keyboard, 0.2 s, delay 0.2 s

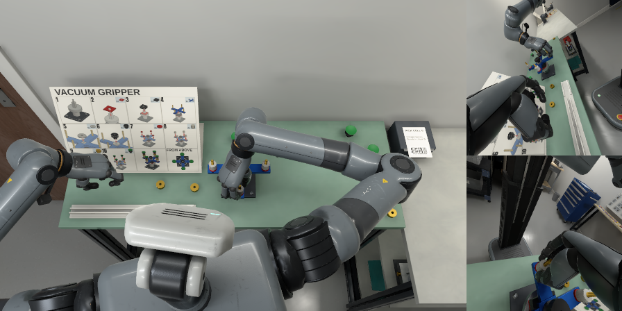R 21 1009 400, 14 99 -3, -64 7 -76, 20, tips 16 28 123, 25 64 125, 6 65 124, -14 43 56. L -339 934 383, 0 100 -1, -94 0 -34, 13, tips 17 -26 108, 26 -67 109, 6 -44 75, -13 -41 66. Camera 1141, 0 89 45, 100 0 0

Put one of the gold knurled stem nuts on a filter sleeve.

R> z7 thumb 1 0 0 index -1 -1 -1 ring 0 -1 3
